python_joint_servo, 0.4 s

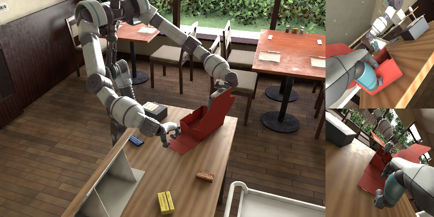R joints 60 27 -32 44 93 -82 -99, 811 -270 53, 14 25 -96, -2 97 25, 26, tips 24 26 133, 25 91 135, 9 55 93. L joints 64 28 -57 51 121 -64 -98, 805 116 54, 15 -42 -90, 2 91 -42, 1, tips 24 -47 150, 28 -80 154, 9 -56 78. Torso joints 549. Base. Camera 1674 -1233 1111, -59 60 -54, 72 69 -1
right.servo_j([1.055, 0.475, -0.557, 0.767, 1.629, -1.427, -1.735])
right.gripper.move(0.026)
right.move_thumb(0.024, 0.026, 0.133)
right.move_index(0.025, 0.091, 0.135)
right.move_middle(0.009, 0.055, 0.093)
left.servo_j([1.109, 0.487, -0.997, 0.889, 2.120, -1.119, -1.717])
left.gripper.move(0.001)
left.move_thumb(0.024, -0.047, 0.150)
left.move_index(0.028, -0.080, 0.154)
left.move_middle(0.009, -0.056, 0.078)
torso.move(0.549)
base.move(0.000, 0.000, 0.000)

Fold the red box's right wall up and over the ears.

right.servo_j([1.062, 0.469, -0.557, 0.751, 1.626, -1.426, -1.744])
right.gripper.move(0.027)
right.move_middle(0.009, 0.055, 0.094)
left.servo_j([1.110, 0.471, -1.003, 0.862, 2.113, -1.123, -1.737])
left.gripper.move(0.000)
left.move_thumb(0.025, -0.072, 0.139)
left.move_index(0.030, -0.047, 0.141)
torso.move(0.548)
